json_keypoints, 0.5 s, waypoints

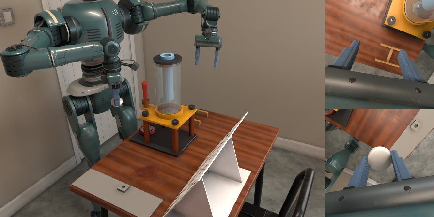R 385 -156 304, 0 0 -100, 87 -49 0, 41. L 472 275 352, 10 -24 -97, -93 -37 0, 73. Base. Camera 1273 -725 818, -65 59 -47, 69 73 -4
{"right": {"points": [385.4, -156.0, 423.8, 358.6, -140.8, 303.9, 412.2, -170.8, 303.8]}, "left": {"points": [459.6, 303.7, 468.0, 428.5, 257.3, 352.0, 515.0, 292.1, 352.3]}, "base": [0.0, 0.0, 0.000]}

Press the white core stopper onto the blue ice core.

{"right": {"points": [399.1, -21.8, 556.2, 374.7, -13.8, 436.3, 423.2, -29.6, 436.2]}, "left": {"points": [459.6, 303.8, 468.2, 428.5, 257.3, 352.3, 515.0, 292.0, 352.6]}}
